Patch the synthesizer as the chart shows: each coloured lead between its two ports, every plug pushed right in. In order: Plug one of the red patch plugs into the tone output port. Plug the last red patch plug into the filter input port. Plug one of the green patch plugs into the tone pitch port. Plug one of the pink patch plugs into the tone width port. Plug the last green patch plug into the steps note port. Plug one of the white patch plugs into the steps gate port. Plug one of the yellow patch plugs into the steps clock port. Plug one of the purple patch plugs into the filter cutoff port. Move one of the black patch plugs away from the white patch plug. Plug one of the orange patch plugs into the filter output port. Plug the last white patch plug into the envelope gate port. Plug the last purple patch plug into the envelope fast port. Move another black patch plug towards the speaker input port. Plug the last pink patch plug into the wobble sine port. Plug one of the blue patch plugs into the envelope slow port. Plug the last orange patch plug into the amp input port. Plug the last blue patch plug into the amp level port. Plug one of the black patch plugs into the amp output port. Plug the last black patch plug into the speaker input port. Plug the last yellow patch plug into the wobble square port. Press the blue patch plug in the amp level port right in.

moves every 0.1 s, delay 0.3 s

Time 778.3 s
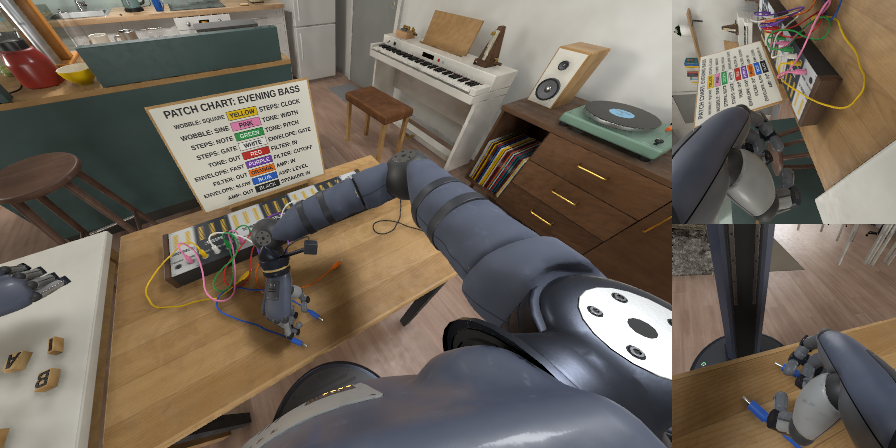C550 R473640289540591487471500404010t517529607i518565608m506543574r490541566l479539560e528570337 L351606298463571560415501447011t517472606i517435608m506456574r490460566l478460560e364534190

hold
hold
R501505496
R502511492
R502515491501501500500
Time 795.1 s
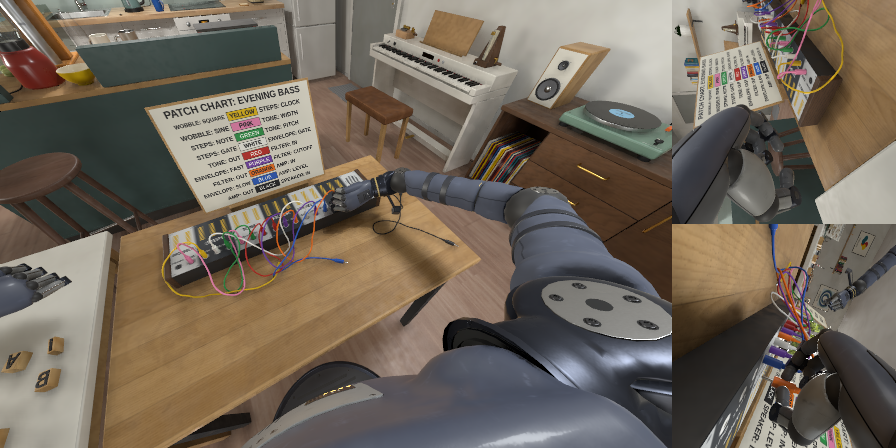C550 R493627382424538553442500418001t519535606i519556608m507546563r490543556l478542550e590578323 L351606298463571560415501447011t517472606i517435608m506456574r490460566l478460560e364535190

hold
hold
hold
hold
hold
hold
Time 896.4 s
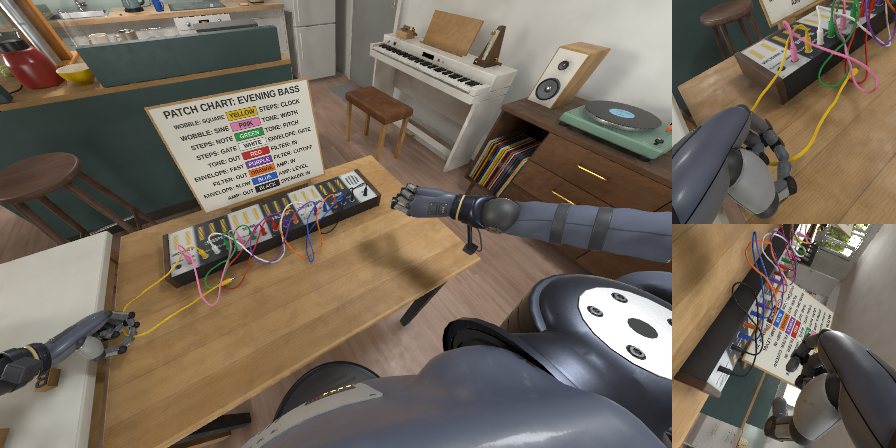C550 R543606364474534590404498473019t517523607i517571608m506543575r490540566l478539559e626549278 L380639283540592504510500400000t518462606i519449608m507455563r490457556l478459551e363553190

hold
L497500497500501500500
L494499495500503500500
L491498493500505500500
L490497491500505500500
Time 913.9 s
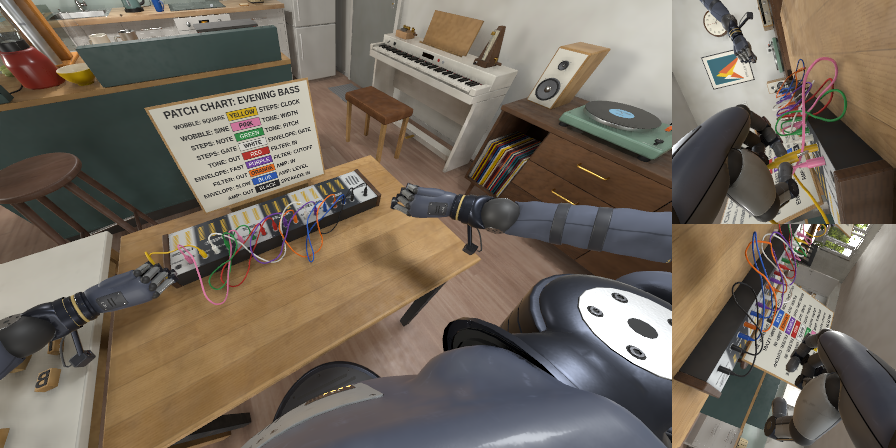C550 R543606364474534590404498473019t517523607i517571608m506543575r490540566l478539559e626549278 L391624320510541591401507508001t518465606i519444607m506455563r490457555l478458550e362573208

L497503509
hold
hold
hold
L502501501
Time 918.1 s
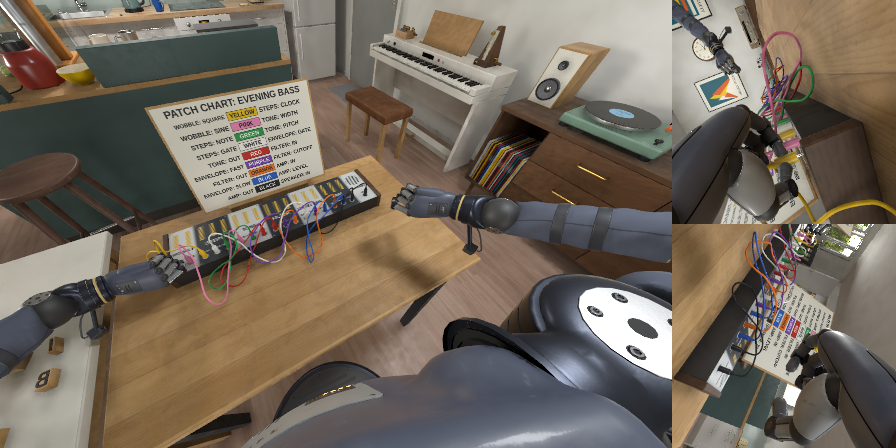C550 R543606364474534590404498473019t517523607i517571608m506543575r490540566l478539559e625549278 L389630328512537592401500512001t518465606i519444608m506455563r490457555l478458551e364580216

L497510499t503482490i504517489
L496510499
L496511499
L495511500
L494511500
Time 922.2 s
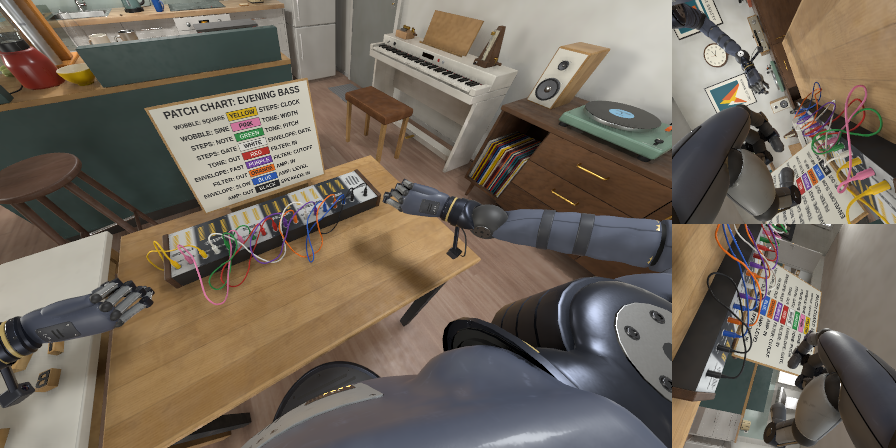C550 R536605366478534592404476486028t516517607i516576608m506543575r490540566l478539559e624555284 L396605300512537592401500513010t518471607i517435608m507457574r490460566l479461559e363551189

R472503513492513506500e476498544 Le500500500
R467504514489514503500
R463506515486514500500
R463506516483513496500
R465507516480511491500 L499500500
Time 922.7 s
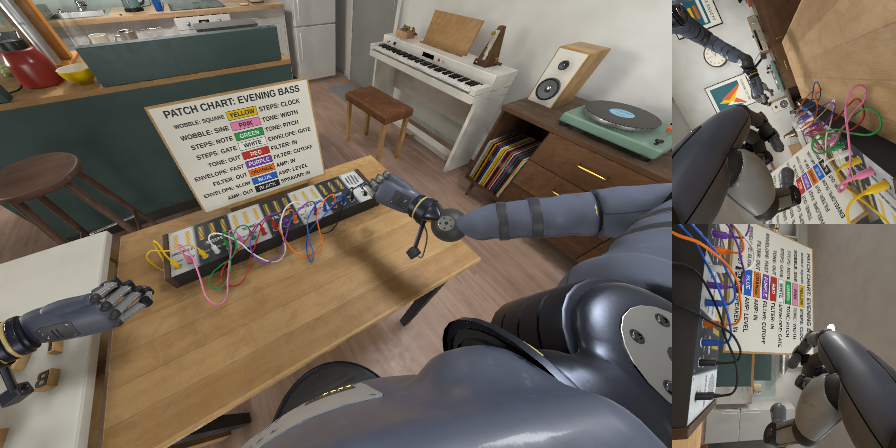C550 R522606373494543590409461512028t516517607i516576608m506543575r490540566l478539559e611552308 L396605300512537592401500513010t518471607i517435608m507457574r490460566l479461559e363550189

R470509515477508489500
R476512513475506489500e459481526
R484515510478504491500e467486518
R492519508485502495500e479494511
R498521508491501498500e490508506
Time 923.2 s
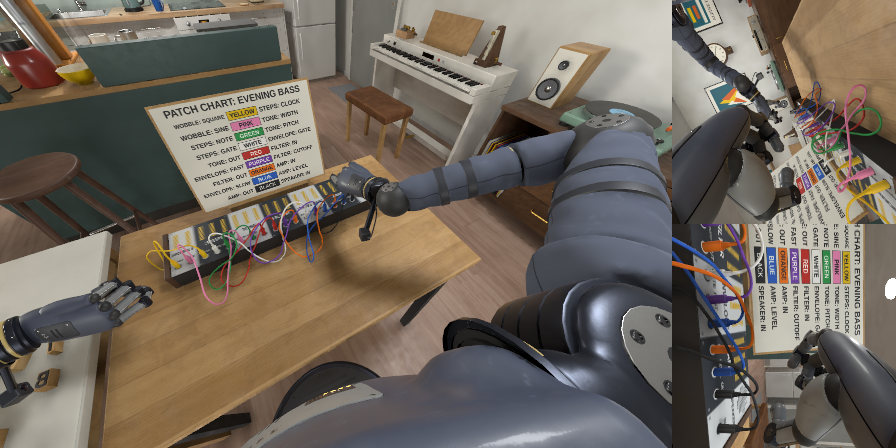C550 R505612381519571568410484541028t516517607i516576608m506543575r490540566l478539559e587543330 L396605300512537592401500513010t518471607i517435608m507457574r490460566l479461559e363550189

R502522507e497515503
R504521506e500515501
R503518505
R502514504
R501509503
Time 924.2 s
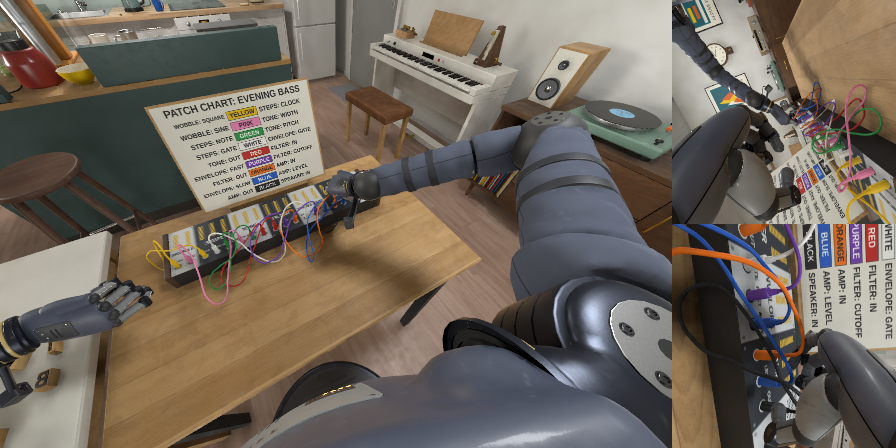C550 R503629387526582551411499545022t516521607i517572608m506543575r490540566l478539559e580549334 L396605300512537592401500513010t518471607i517435608m507457574r490460566l479461559e363550189

R499499500t500501501i500496501m500500501r500500501l500500501
Rt500501500i500497500
Rt500501500
R500500500t500503498i501495498m500500499r500500499l500500499
Rt501510496i502489495m500500497r500500497l500500498
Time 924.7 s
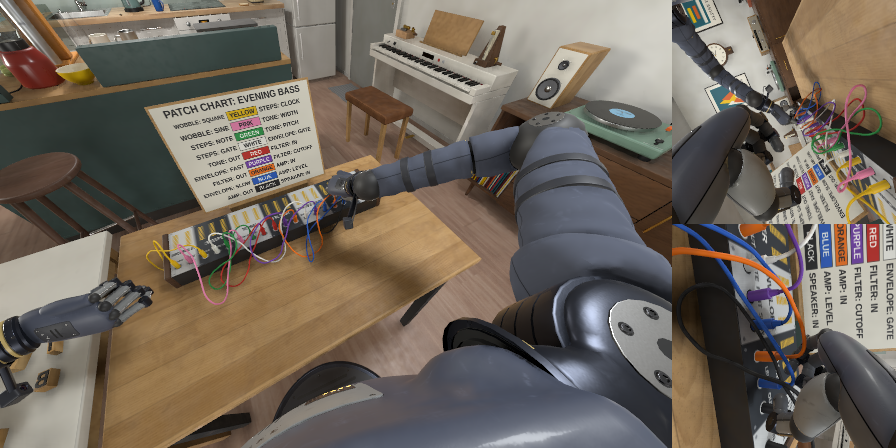C550 R502629387526582551411499546013t517527607i517566608m506544574r490541566l479539560e580549334 L396605300512537592401500513010t518471607i517435608m507457574r490460566l479461559e363550189

Rt500501500i500498500m500501500r500499500l501500500
Rt500502501i500498502m500500501r500500501l500500501
R500500501t500500502i500499503
Rt500503501i500496501
Rt500504500i500495500
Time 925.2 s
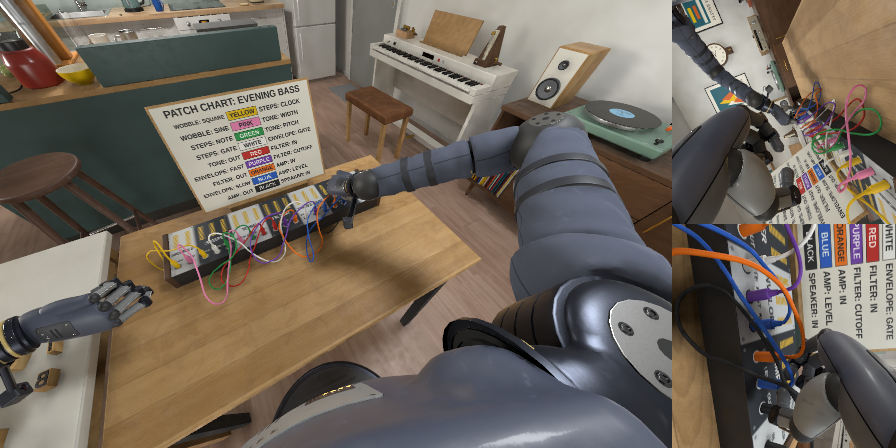C550 R502629387526582552411499546005t517532605i518560607m506544574r490540565l479539559e580549334 L396605300512537592401500513010t518471607i517435608m507457574r490460566l479461559e363550189

R501500500t500504500i500495500
Rt500499500i501495500
Rt501502499i501496498
Rt501510494i502489493m500500498r500500498l501500498
Rt502518490i503484488m500500497r500500497
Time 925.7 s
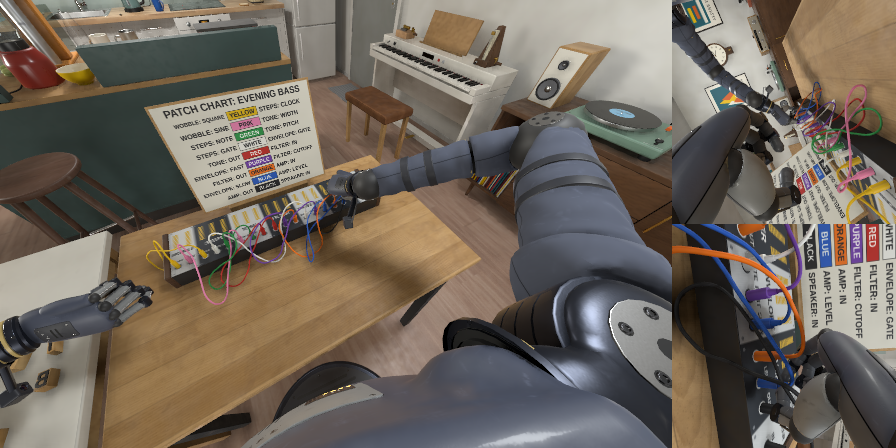C550 R503629387526582552411499546000t517535607i518555609m506543574r490540566l478539560e580549334 L396605300512537592401500513010t518471607i517435608m507457574r490460566l479461559e363550189

Rt502520488i503482486m500500497r500500497l501501497
R501502499m500500497r500500497
R501504499m500500497r500500497l501500498
R502507499m500500497r500500497l500500498
R503510499i504481487m500500497r500500497l500500498
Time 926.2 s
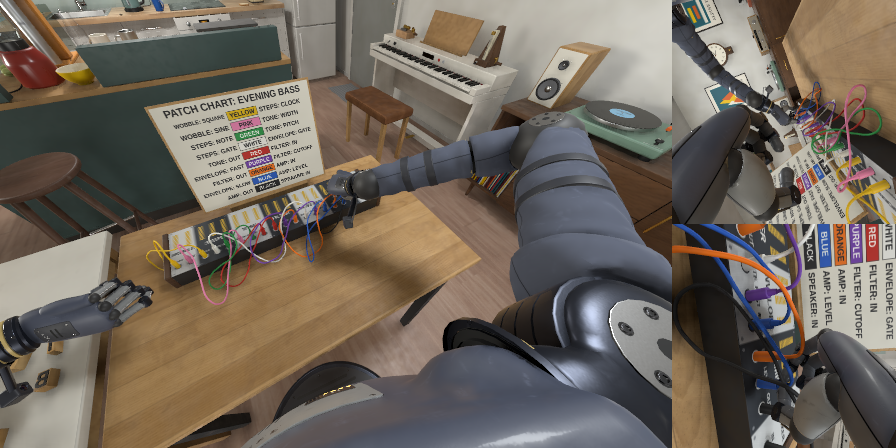C550 R502629387525582552411499545000t516537606i519555609m506543570r490540563l479540557e580549334 L396605300512537592401500513010t518471607i517435608m507457574r490460566l479461559e363550189

R503511499
R503511498t504517490m500500497r500501497l500501498
hold
R504511499
R504512499m500501498r499501499l500501498
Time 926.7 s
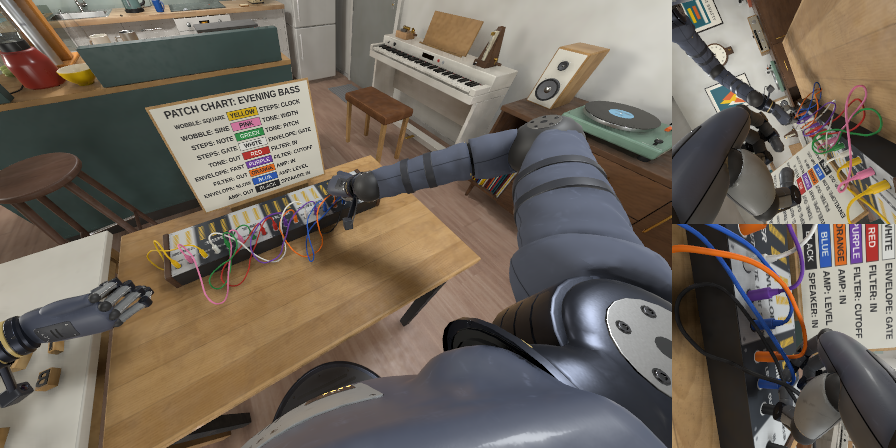C550 R502630388525581552411498546000t516537605i518555609m506544566r490541559l479540554e580551335 L396605300512537592401500513010t518471607i517435608m507457574r490460566l479461559e363550190

R504512500
R503512500
Rm500501499r500501499
R502512499
hold
R503512499
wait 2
R502506499t504515493i504483488m500500501
R501500500t502504499i501496494m500499505r500499504l500499501
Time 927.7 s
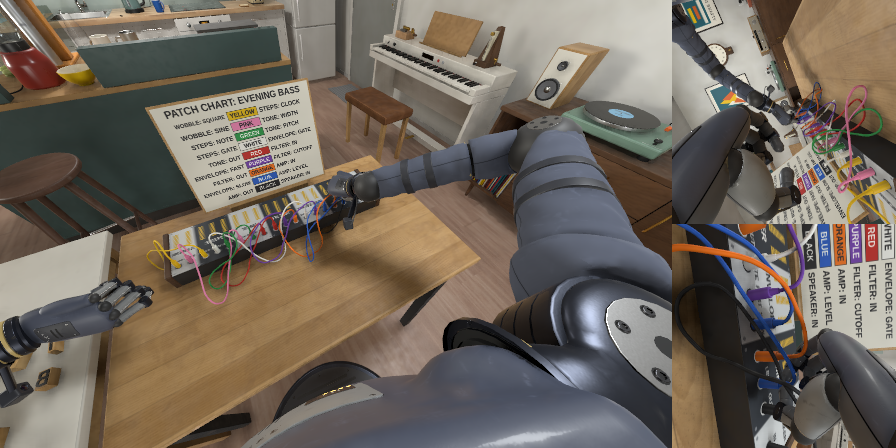C550 R502630388525582552411498546000t515537605i518555609m506545562r490543556l478542551e580551335 L396605300512537592401500513010t518471607i517435608m507457574r490460566l479461559e363550190

R501499500t501487501i499514498m500498508r500498508l501498506
R501498499500500499500t500481502i498518498m500497507r500499506l501497506
Rt499479502i497519501m500500506l501499506
R500498499t499489500m500501504r500500502
R500500499t500497500m500501503r500500502l500500502
R501500499i500501500r500500502
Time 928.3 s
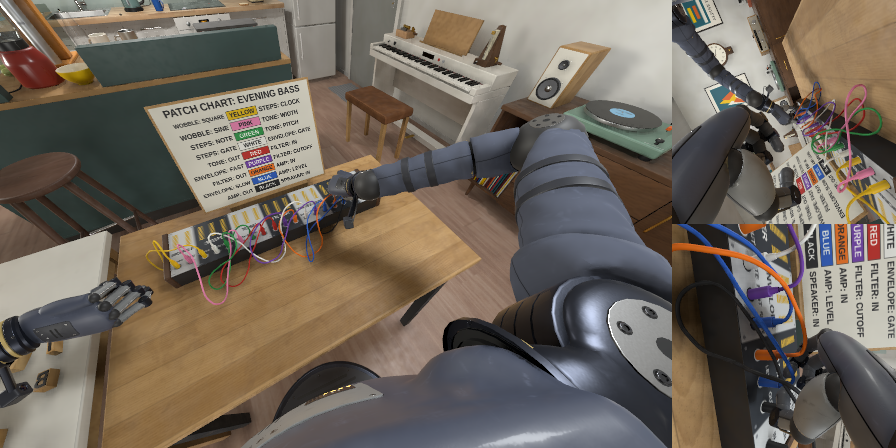C550 R503629387526582551411499546018t516524607i517570607m507543571r490541563l479539556e580550334 L396605300512537592401500513010t518471607i517435608m507457574r490460566l479461559e363550189

Rl500500501
Rr500499501
R500497500
R499493499
R498488497
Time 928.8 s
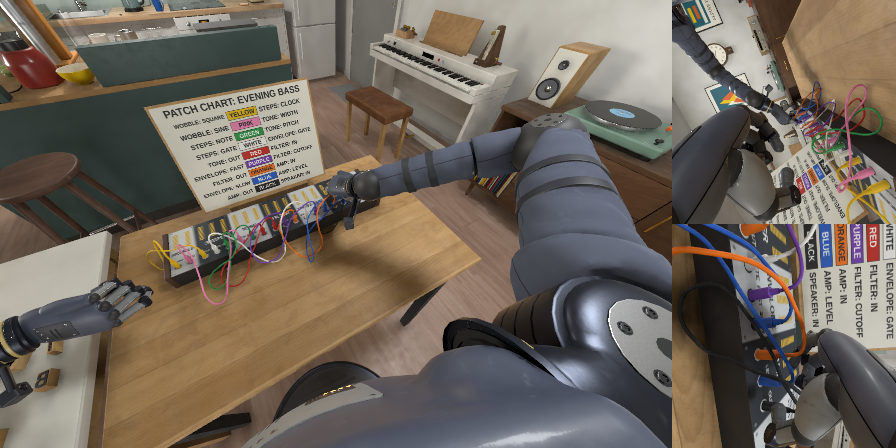C550 R503629387526582551411500546028t516517607i516576608m506544574r490541565l479539559e581550334 L396605300512537592401500513010t518471607i517435608m507457574r490460566l479461559e363550189

R498485495
R498482494500499500500e503488498
R500480493501498499500e504485497
R506478488504494498500
R513477482508490497500
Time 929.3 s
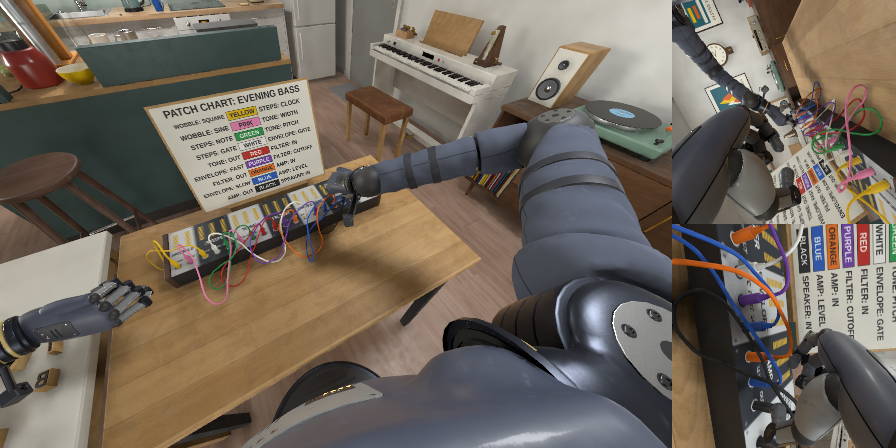C550 R502623385526582552411499545028t516517607i516576608m506544574r490540566l479539560e582546333 L396605300512537592401500513010t518471607i517435608m507457574r490460566l479461559e363550189

R523478475511486496500
R531481471513483496500e550511463
R534485470514482497500
R532489473513483497500
R523493480510487498500
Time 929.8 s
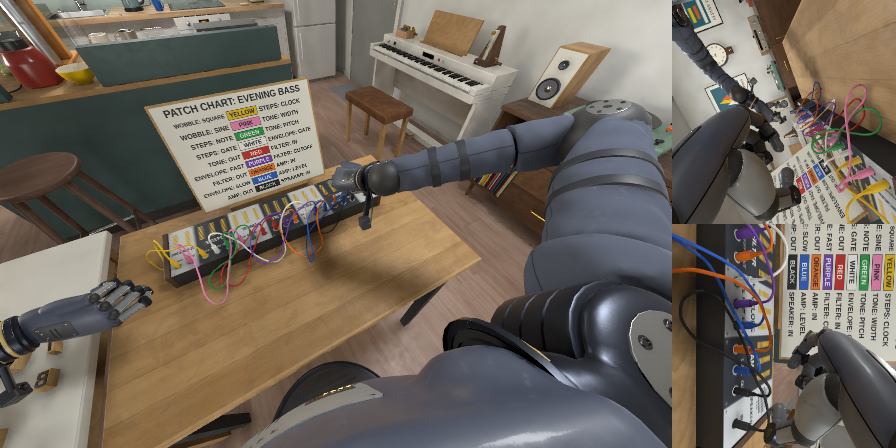C550 R509610376519572566404499528028t516517607i516576608m506544574r490540566l479539560e599544321 L396605300512537592401500513010t518471607i517435608m507457574r490460566l479461559e363550189

R514497488507491499500
R506499495
R502500499
R500500501500500500500
hold
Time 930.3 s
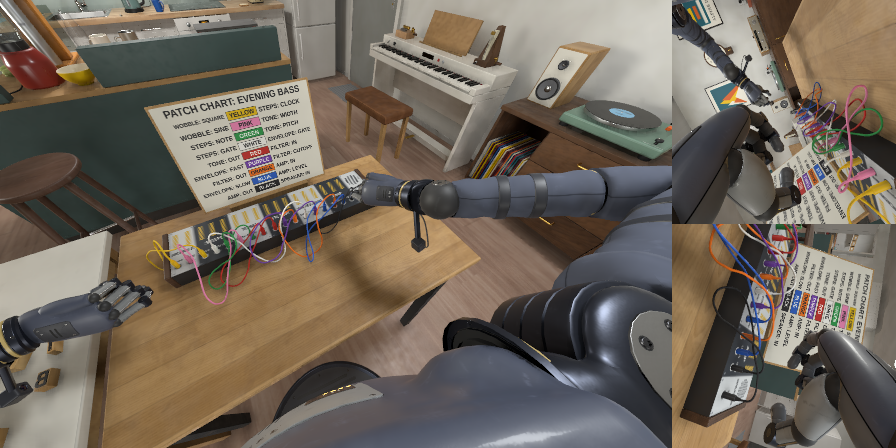C550 R521605365503557582400500504028t516517607i516576608m506544574r490540566l479539560e616550302 L396605300512537592401500513010t518471607i517435608m507457574r490460566l479461559e363550189

hold
hold
hold
hold
hold
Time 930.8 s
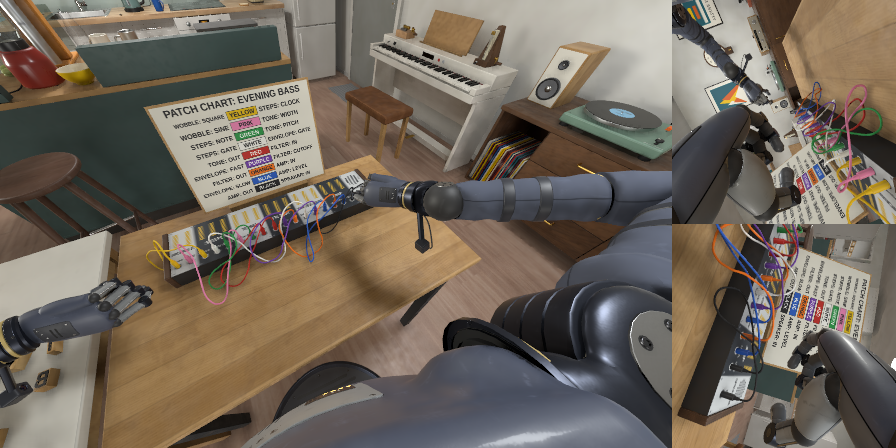C550 R521605365503557582400500504028t516517607i516576608m506544574r490540566l479539560e616550302 L396605300512537592401500513010t518471607i517435608m507457574r490460566l479461559e363550189

hold
hold
hold
hold
hold
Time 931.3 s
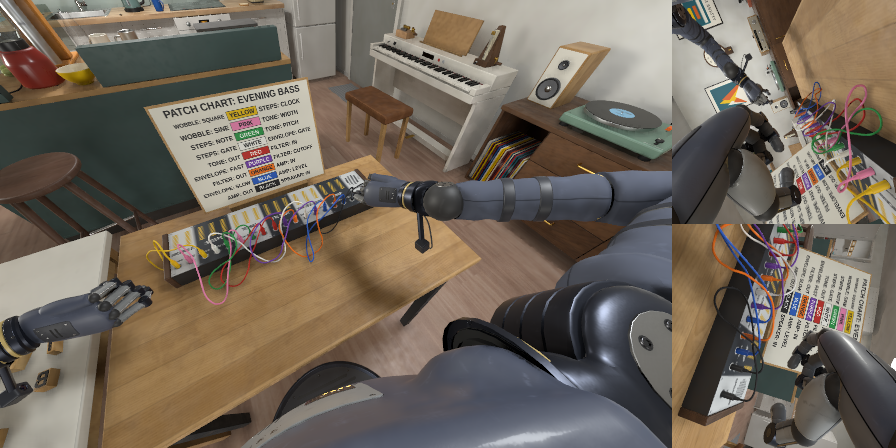C550 R521605365503557582400500504028t516517607i516576608m506544574r490540566l479539560e616550302 L396605300512537592401500513010t518471607i517435608m507457574r490460566l479461559e363550189

done
